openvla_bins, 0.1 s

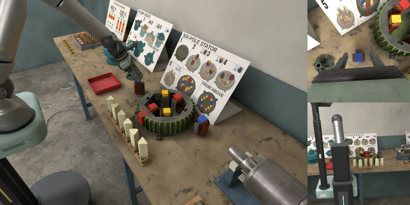R -78 -136 1058, 54 63 55, 9 61 -79, 68. Camera 656, -3 -79 -62

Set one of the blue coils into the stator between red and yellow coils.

128 131 131 128 128 128 157
